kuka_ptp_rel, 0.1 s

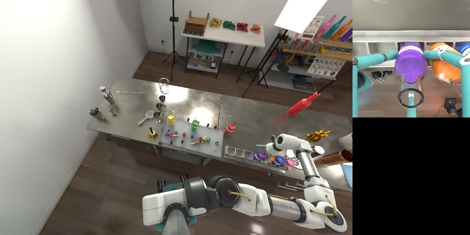R joints 97 119 -110 91 -95 76 -61, 182 -690 108, -2 -1 -100, -82 -57 2, 50, tips 0 -33 199, 27 15 199, -27 16 199. Torso joints 534. Base. Camera 36 -27 1142, 49 -8 -87, -17 -98 -1

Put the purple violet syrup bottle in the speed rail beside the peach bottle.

PTP_REL {A1 -0.09, A2 0.07, A3 0.35, A4 0.18, A5 0.01, A6 0.28, A7 0.07}
GRIP(50.8)
SET_thumb({thumb_x 0.0, thumb_y -2.2, thumb_z 0.1})
SET_index({index_x 2.2, index_y 0.9, index_z 0.0})
SET_middle({middle_x -1.1, middle_y 1.0, middle_z -0.9})
